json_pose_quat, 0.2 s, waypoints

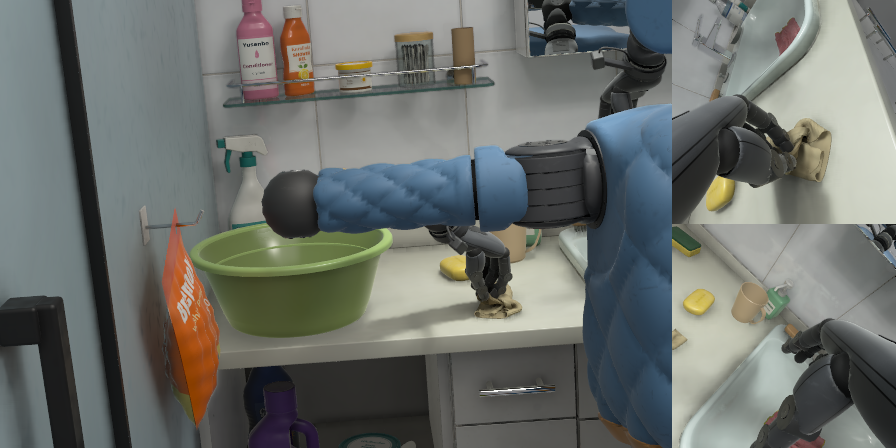R 463 10 255, 0 0 -100, 100 0 0, 96, tips 17 -13 122, 29 106 124, 6 107 125, -18 107 121. L 464 252 35, 28 5 -96, -32 95 -5, 0, tips 20 -50 122, 25 -66 124, 6 -52 127, -13 -54 121. Camera -1225 650 567, 97 -10 -22, -12 -99 -8
{"right": {"position": [0.463, 0.010, 0.255], "rotation": [0.000, -0.707, -0.707, 0.001], "gripper": 0.096, "thumb": [0.017, -0.013, 0.122], "index": [0.029, 0.106, 0.124], "middle": [0.006, 0.107, 0.125], "ring": [-0.018, 0.107, 0.121]}, "left": {"position": [0.464, 0.252, 0.035], "rotation": [0.145, -0.166, 0.976, 0.001], "gripper": 0.000, "thumb": [0.020, -0.050, 0.122], "index": [0.025, -0.066, 0.124], "middle": [0.006, -0.052, 0.127], "ring": [-0.013, -0.054, 0.121]}}

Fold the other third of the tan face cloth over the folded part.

{"left": {"position": [0.463, 0.251, 0.034], "rotation": [0.144, -0.167, 0.975, 0.001], "thumb": [0.019, -0.061, 0.116], "index": [0.025, -0.063, 0.122], "middle": [0.006, -0.041, 0.121]}}
